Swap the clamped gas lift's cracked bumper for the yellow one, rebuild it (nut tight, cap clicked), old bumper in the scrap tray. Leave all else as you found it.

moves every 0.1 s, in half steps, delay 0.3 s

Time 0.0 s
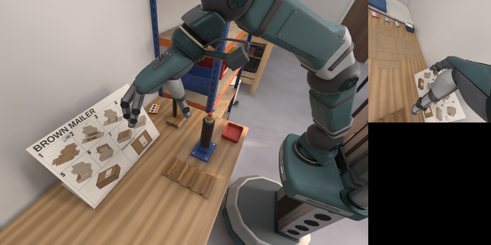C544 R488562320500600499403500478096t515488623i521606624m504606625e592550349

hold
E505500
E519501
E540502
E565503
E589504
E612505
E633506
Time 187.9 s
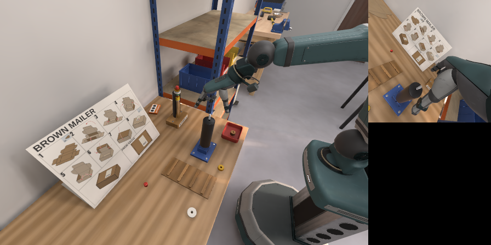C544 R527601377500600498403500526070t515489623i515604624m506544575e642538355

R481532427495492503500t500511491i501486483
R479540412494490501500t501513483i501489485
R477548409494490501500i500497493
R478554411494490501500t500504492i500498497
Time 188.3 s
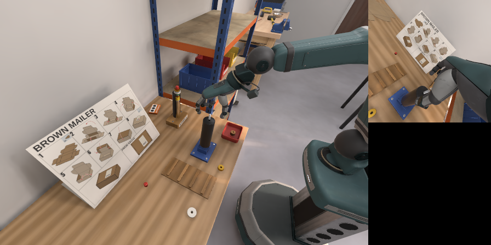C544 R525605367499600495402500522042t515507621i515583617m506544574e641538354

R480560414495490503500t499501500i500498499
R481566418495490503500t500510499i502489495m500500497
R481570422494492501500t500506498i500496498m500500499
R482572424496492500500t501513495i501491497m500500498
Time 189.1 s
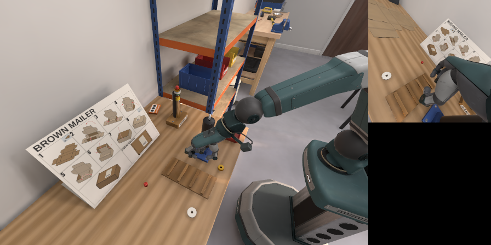C544 R516631333499599488400500508016t516525605i517570606m506544573e626543347

R480570425495492503500
R484568428496492502500t500499500
R485564434496494500500
R488548448496496500500
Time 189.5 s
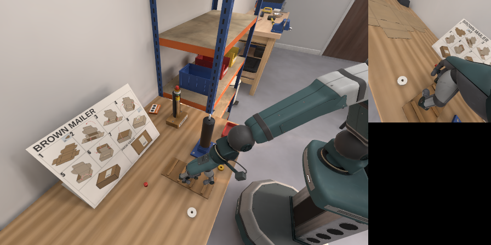C544 R512646318500599485400500502027t516518606i516576608m506544575e616549342

R494532465
R498514483498498501500
hold
hold
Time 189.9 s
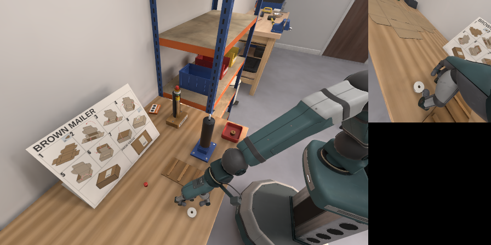C544 R510657307500598483400500499028t516517606i516576608m506544575e609555337

hold
hold
R500514500
R500530500
R498544501
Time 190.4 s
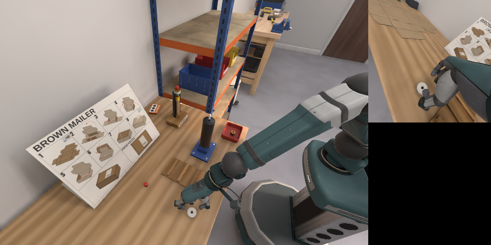C544 R510658306500598483400500498028t516517606i516576608m506544575e608556337

R500548500
R501538502
R501524502
R498510501
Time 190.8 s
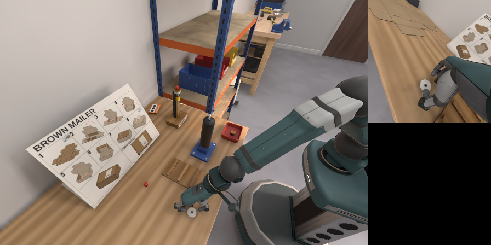C544 R510666306500598483400500498028t516517606i516576608m506544575e605559336

R500504500
hold
Rt501505500i501495500
hold
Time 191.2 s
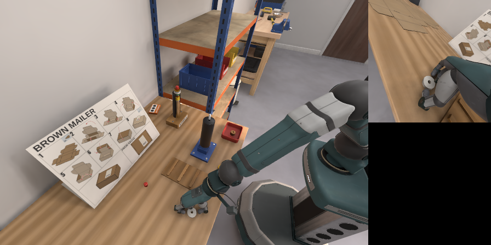C544 R510669306500598483400500498028t516518606i516576608m506544575e603560336

Ri500495500
Ri500495500
Rt500502500i500495500
Ri501495500
Rt500504500i501495500
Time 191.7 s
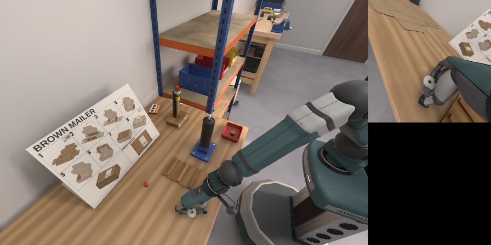C544 R510669306500598483400500498020t517522606i517570608m506544575e603560336

Rt499500500i500499500
Rt500502499i500498498m500500497
hold
Rt501504499i501496499m500500497
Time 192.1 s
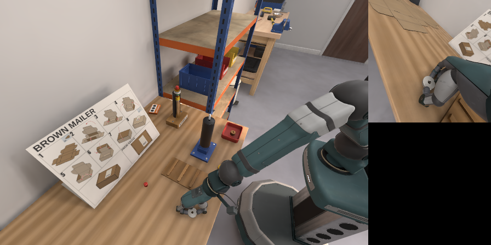C544 R510669306500598483400500498017t517523607i518566608m506544575e603560336

Rm500500497
Rt500503500m500500497
Rm500500497
Rt499502499m500500497
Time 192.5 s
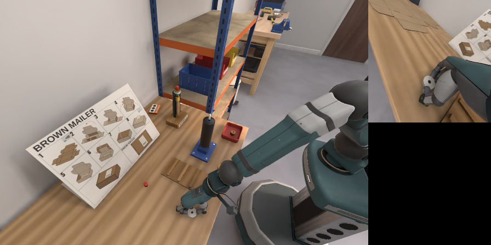C544 R510669306500598483400500498016t518525606i518567608m506544571e603560336

R500500500
R500492500m500500497
R500480500
R499458503
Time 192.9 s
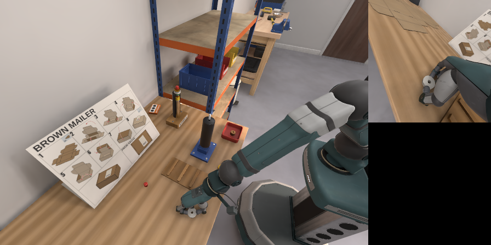C544 R510669306500598483400500498016t518525607i518567608m506544567e603560336

R503442510500502500500
R508432530500504500500
R513426549500508500500
R517422565500512500500
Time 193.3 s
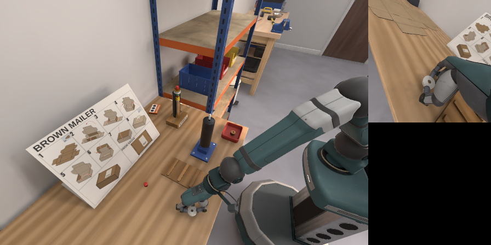C544 R510661307500598483400500499016t517525607i518567608m506544565e607557337

R518420572500512500500
R517418574500512500500
R517418574500514500500
R520420575499514498500
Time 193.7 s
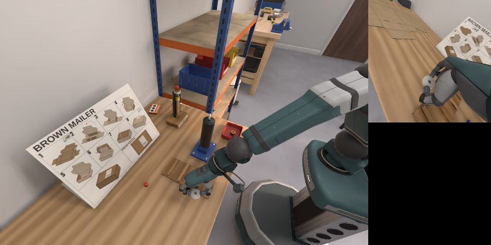C544 R513643321498598482400499507016t517525607i518567608m506544565e617548343

R520420575502514499500
R518418576502514499500
R518418576502514499500
R520422580500514500500
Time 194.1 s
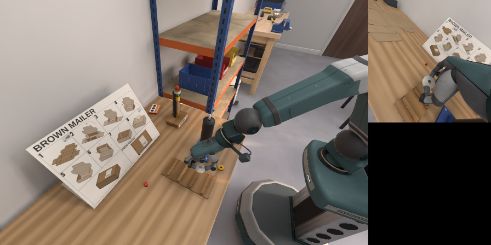C544 R517628334497598482401499516016t517525607i518567608m506544565e629542348

R520428584500516500500
R523440591499518498500
R524454598501520497500
R524468602500520500500
